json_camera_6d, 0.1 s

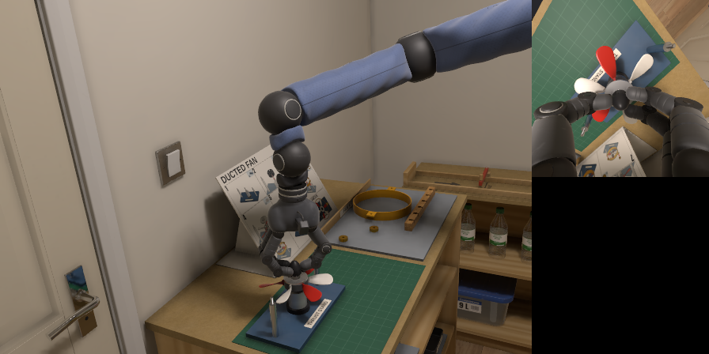R 65 208 1124, 5 94 35, -99 10 -14, 17, tips 0 -22 158, 15 17 160, -15 17 159. Base. Camera 705, -10 -93 -35
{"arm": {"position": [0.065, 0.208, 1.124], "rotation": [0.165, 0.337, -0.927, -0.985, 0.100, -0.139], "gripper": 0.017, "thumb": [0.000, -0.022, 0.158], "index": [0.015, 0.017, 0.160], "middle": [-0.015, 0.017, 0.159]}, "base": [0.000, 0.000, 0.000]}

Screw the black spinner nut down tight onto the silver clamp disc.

{"arm": {"position": [0.065, 0.209, 1.124], "rotation": [-0.216, 0.365, -0.905, -0.975, -0.036, 0.218], "gripper": 0.002, "thumb": [0.000, -0.017, 0.156], "index": [0.015, 0.012, 0.157], "middle": [-0.015, 0.014, 0.158]}, "base": [0.000, 0.000, 0.000]}
